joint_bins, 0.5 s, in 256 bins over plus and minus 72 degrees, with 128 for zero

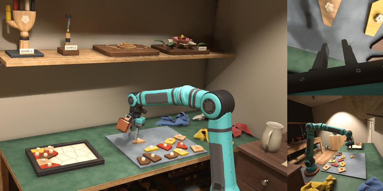R joints -5 11 99 0 70 -115, 750 63 82, 0 0 -100, -87 -50 0, 30. Camera -676 1107 896, 76 -58 -30, -58 -81 10

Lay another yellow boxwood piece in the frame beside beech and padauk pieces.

146 125 132 128 127 110 70
